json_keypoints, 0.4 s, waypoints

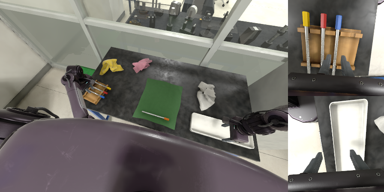R 329 -387 934, 0 0 -100, 100 -4 0, 71. L 418 509 864, 0 0 -100, -98 19 0, 25. Base. Head 15 62. Camera 117 17 1558, 45 12 -88, 26 -97 0
{"right": {"points": [328.4, -387.7, 1053.8, 283.3, -385.8, 933.6, 374.2, -389.1, 933.9]}, "left": {"points": [418.0, 509.2, 983.6, 396.2, 513.4, 863.5, 440.5, 505.0, 863.6]}, "base": [0.0, 0.0, 0.000], "head": [0.261, 1.082]}

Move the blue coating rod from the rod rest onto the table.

{"right": {"points": [328.3, -388.1, 1053.6, 283.2, -386.2, 933.5, 374.1, -389.5, 933.7]}, "left": {"points": [417.6, 508.3, 951.0, 396.0, 513.1, 830.9, 440.3, 504.6, 831.1]}}
